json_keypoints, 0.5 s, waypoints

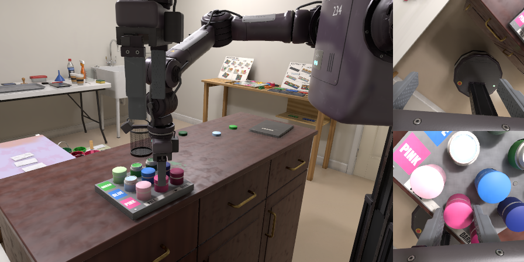R 497 -56 58, 0 0 -100, 25 -97 0, 39. L 451 246 342, 0 0 -100, 0 -100 0, 110. Base. Camera 355 632 429, 7 -95 -32, -100 -8 3
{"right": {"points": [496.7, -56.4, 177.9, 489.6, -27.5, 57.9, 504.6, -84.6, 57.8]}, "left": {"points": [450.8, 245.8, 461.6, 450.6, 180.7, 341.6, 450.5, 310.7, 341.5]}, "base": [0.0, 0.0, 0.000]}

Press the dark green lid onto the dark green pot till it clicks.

{"right": {"points": [497.0, -59.1, 198.6, 488.8, -25.2, 78.7, 506.3, -92.0, 78.5]}, "left": {"points": [450.7, 245.7, 461.6, 450.3, 180.7, 341.6, 450.3, 310.7, 341.6]}}
